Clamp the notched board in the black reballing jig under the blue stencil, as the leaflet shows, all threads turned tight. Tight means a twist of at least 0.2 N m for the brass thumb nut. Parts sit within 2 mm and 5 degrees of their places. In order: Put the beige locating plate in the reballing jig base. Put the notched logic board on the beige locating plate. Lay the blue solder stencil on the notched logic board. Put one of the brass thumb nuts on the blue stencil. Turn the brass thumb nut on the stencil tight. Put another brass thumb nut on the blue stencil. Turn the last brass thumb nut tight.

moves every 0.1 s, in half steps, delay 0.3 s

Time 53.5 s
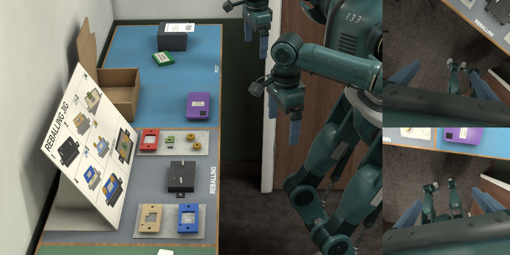C534 R541704657500600500470500595110e529661731 L549704550500600500470500595110e617661522

hold
B501501496
B503505485
B506510471
B509515457
B511519445
B513522437
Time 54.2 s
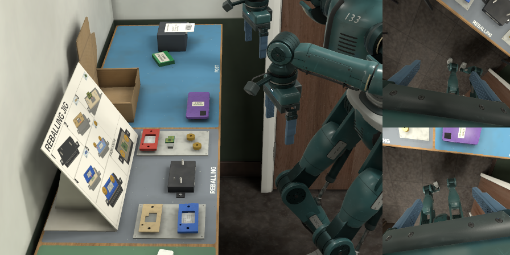C534 R541704659500600500474500597110e532661733 L544704551499600500474500597110e611661520

B515523431
B516524428
B515524429
B514522433
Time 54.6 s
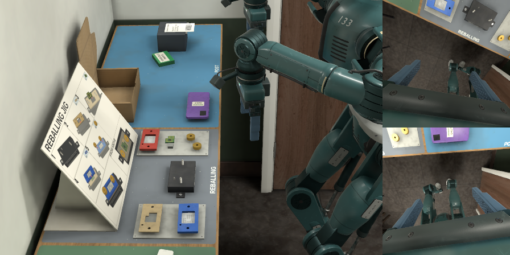C534 R540704665500600500493500600110e545661739 L523704559500600500492500600110e583661516

B513520440
B511517449
B508513461
B505508475
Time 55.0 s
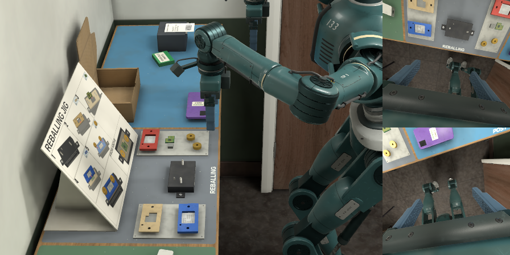C534 R541704672500600500513500599110e561661743 L502704571500600500513500599110e552661517

B502503490
hold
hold
L488512485500484500500 B500500499
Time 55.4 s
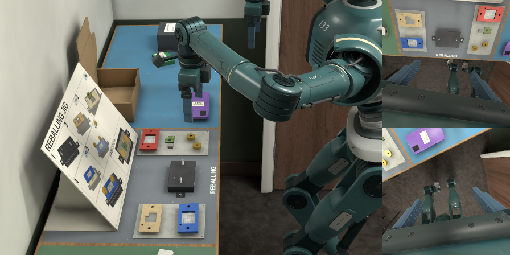C534 R541704674500600500522500598110e568661744 L494704578500600500521500598110e540661519

L477526470500468500500
L473532465500464500500
L475532466500464500500
L475532466500464500500
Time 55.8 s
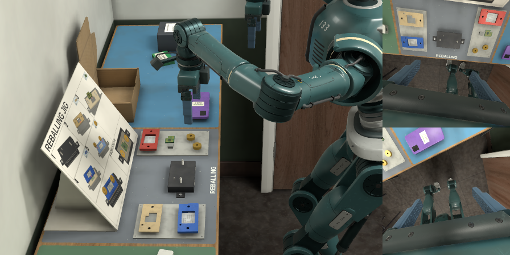C534 R541704675500600500522500598110e568661744 L492706575500600500510500600110e540662519

L475532466500464500500
L473530465500464500500
L473530465500464500492
L475530466500464500500
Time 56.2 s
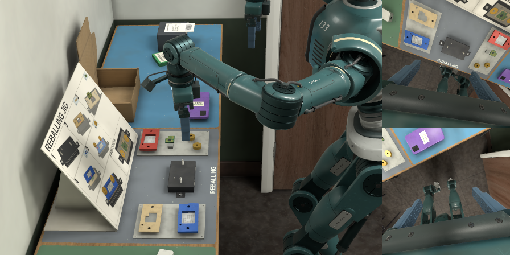C534 R541704675500600500522500598110e568661744 L486713567500600500482500598110e541665517

L475530466499462502490
L475532466499462502500
L475530466500464500493e500502500
L475530466500464500500
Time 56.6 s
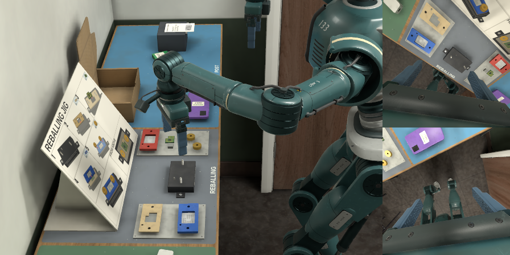C534 R541704675500600500522500598110e568661744 L480720559500600500455500589095e541668516

L473530468500464500494
L475532466500464500500
L473530465499464502493
L475532466499464502500
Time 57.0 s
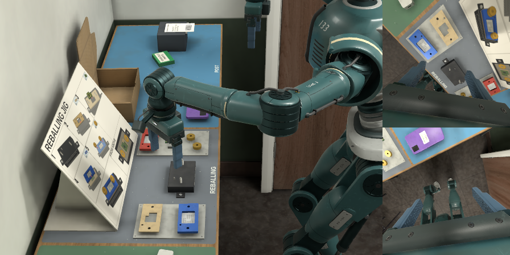C534 R541704675500600500522500598110e568661744 L475727552500600500432500573082e540669517

L475534469500464500493
L478538471500464500500
L479540474500464500500
L482544476500464500500
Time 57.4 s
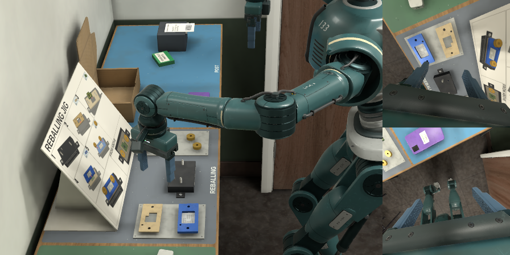C534 R541704675500600500522500598110e568661744 L469734544500600500414500551068e539672518

L486546481499464502500
L490550486499464502500
L492550490500466500500
L494546494500474500500
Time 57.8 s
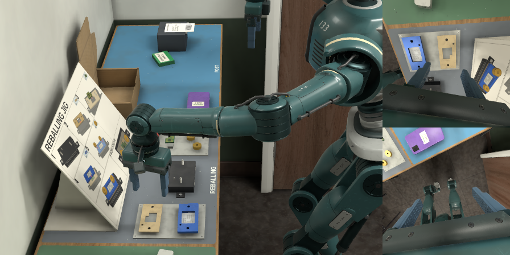C534 R541704675500600500522500598110e568661744 L465744539500600500403500526068e536675520

L497538498500482500500
L500522500e497502505
L500508500
hold
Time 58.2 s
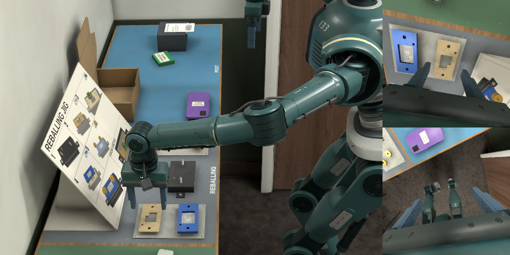C534 R541704675500600500522500598110e568661744 L464754537500600500400500505068e534679522

hold
L502512497499500502492
L504522493499498502500
L504526493
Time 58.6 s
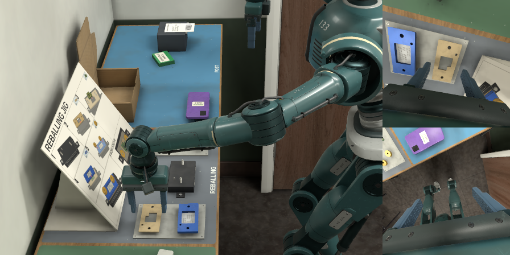C534 R541704675500600500522500598110e568661744 L464755537500600500400500505068e534678522

L502524497
L500514500
L500504500
hold
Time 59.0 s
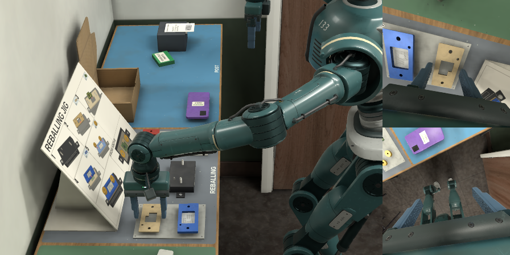C534 R541704675500600500522500598110e568661744 L465760536500600500400500504060e534680522

hold
hold
hold
L500500500500500500480
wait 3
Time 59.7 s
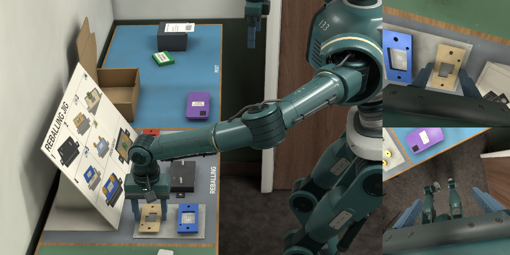C534 R541704675500600500522500598110e568661744 L465761536500600500400500504058e534681522

hold
hold
L501482503
L501452506
L512440522
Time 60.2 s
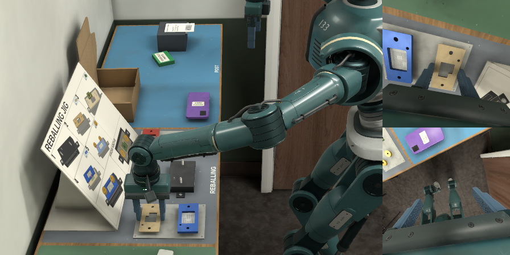C534 R541704675500600500522500598110e568661744 L465761536500600500400500504051e534681522

L527452549
L537472571
L543488579e505488496
L545498583e498486503
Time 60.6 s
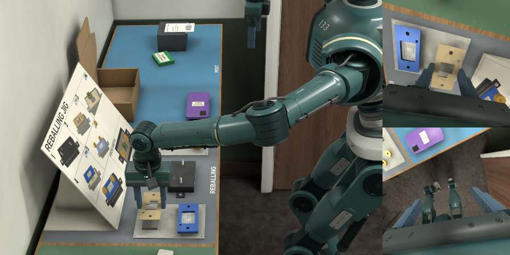C534 R541704675500600500522500598110e568661744 L468750542499600500400499504051e537676519

L545500583
L541500578
L537502573501502498500
L530508556
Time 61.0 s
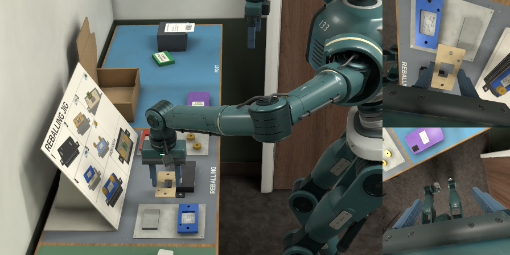C534 R541704675500600500522500598110e568661744 L477749560499600499400499504051e537674519

L520518535
L511518519
hold
hold
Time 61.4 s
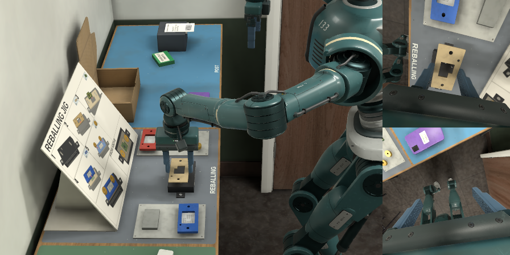C534 R541704675500600500522500598110e568661744 L484751573500600500400500504051e534674522

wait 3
L498500499
hold
hold
L500502514
L498504528
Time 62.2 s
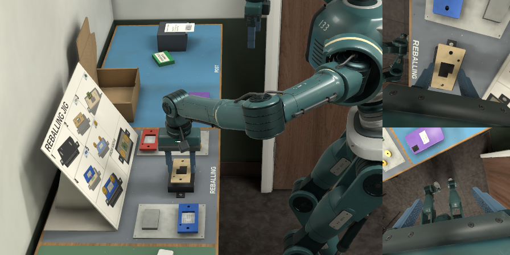C534 R541704675500600500522500598110e568661744 L484752573500600500400500504051e534675522

L498504525
L499502516
L499508509
L501516503
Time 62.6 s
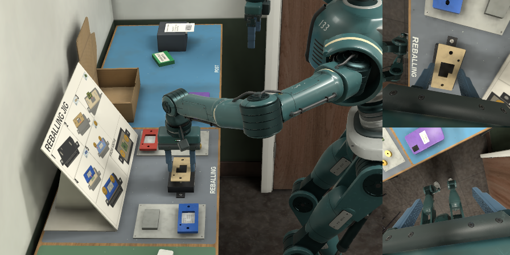C534 R541704675500600500522500598110e568661744 L484753577500600500400500505051e531675525

L500518500
L500518500
L500518500
L500516500
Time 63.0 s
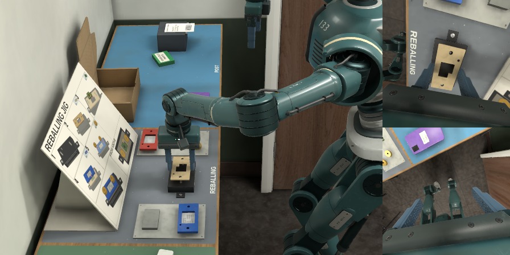C534 R541704675500600500522500598110e568661744 L484755579500600500400500504051e530676526

L500510500
hold
hold
L500504500500500500510
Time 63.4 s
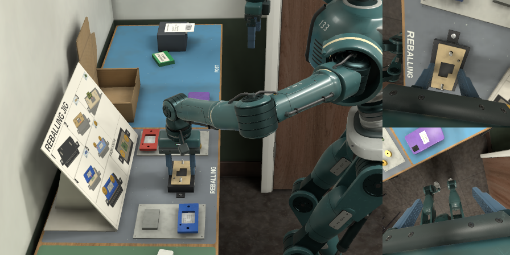C534 R541704675500600500522500598110e568661744 L484758579500600500400500504051e530677526

L500504500500500500508
hold
hold
hold
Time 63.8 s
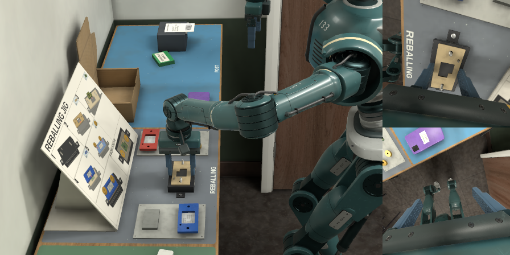C534 R541704675500600500522500598110e568661744 L483758579499600500400499504060e530677526

hold
L500468507e503482499
L498440521500500500493e499468504
L489448555500498500500
L483478587500498500492
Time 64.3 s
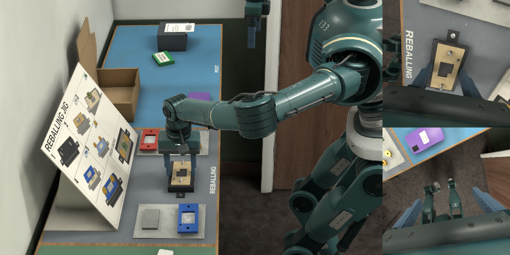C534 R541704675500600500522500598110e568661744 L483756579500600500400500504059e530676527

L478496601
L477498605500498500500
L479500604500496500500
L480502602
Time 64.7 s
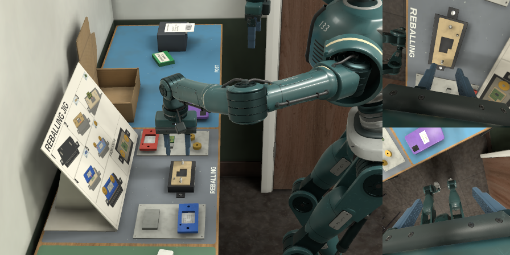C534 R541704675500600500522500598110e568661744 L480749596500600500400500503044e523673538

L481516593502498501500
L484528578502498501500
L490538547
L494538520
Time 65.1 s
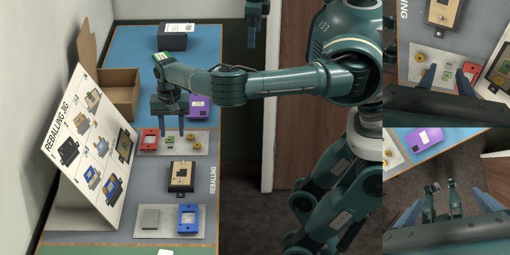C534 R541704675500600500522500598110e568661744 L475750618500600500400500501044e515675558

L498524503
L500508500
hold
hold
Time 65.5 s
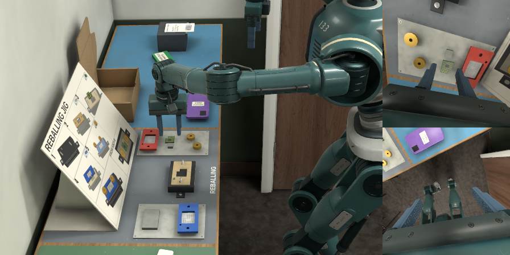C534 R541704675500600500522500598110e568661744 L474757624500600500400500501044e514680565

L497510501500500500493
L494520501
L496524502
L497522501
L500514500
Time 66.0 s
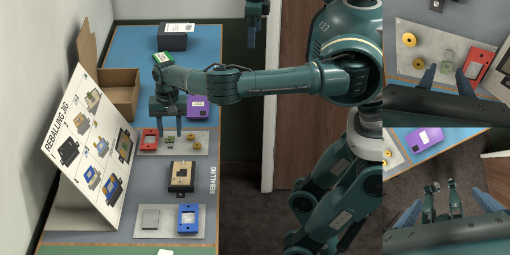C534 R541704675500600500522500598110e568661744 L473759625500600500400500501037e514681566

hold
hold
hold
L500498500500498500479
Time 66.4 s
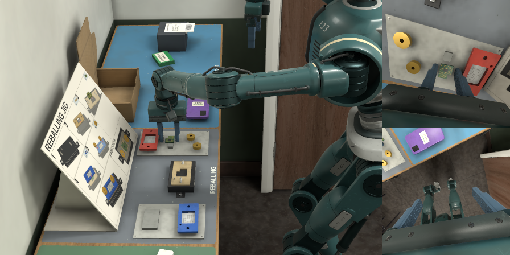C534 R541704675500600500522500598110e568661744 L473763625500600500400500501037e514683567

hold
L500500500500500500500
hold
L498484499e499482502
L499452497e500470493
